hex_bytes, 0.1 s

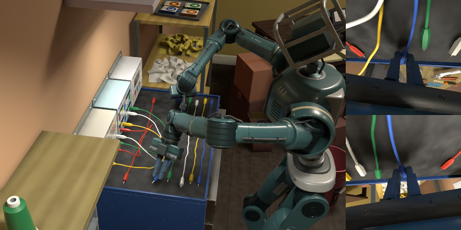R 53 1045 1618, -14 81 57, -97 -1 -23, 13. L -26 1051 1133, -30 82 -49, 86 0 -51, 13. Base. Camera 1082, 1 57 82, 100 -3 0

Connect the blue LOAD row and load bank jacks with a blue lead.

8008677887A17FF780FFF7CB7F57B7851803870FFF800800800
